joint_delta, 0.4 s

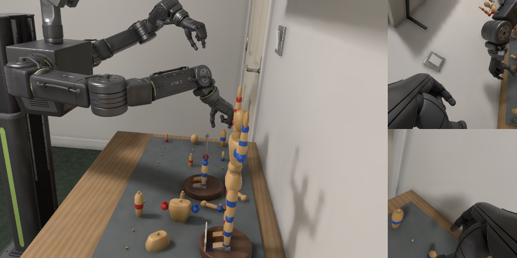R joints 91 24 -86 76 69 -61 50, 657 -40 143, -3 17 -99, 99 16 0, 27, tips 12 12 105, 12 67 105, 5 36 62, -8 34 55, -18 33 50. L joints 116 56 -82 109 83 -63 17, 542 168 371, 42 1 -91, -72 61 -33, 17, tips 13 -19 104, 12 -60 105, 6 -37 62, -8 -33 55, -18 -33 50. Torso joints 588. Base. Camera 672 -1070 538, -10 92 -38, 99 13 6

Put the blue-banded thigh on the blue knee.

R466336477344493560466499t500500500i500500500m500500500r500500500l500500500 L501499501498502499499501t500499500i500500500m500500500l500500500 T498 B500500500
